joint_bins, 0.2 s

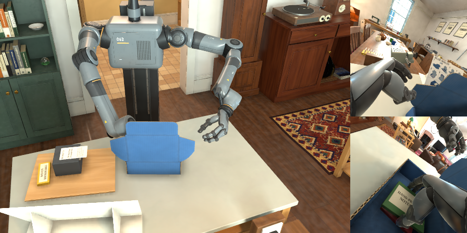R joints 94 15 -134 58 17 33 79, 585 115 835, 1 3 -100, 0 100 3, 80, tips 17 -3 123, 28 93 125, 6 93 125, -17 93 121. L joints 13 82 -23 104 112 -13 40, 635 329 1011, 33 -84 -43, -93 -36 -1, 31, tips 17 -23 123, 26 -71 125, 6 -71 124, -13 -40 66. Torso joints 665. Base. Camera 1665 204 1829, -81 0 -58, 0 100 1

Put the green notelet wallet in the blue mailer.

127 128 128 127 128 128 127 173 128 128 128 128 128 128 128 128 128 128 128 128 128 128 128 128 128 128 128 84 128 128 128 128 128 128 128 128 128 128 128 128 128 128 128 128
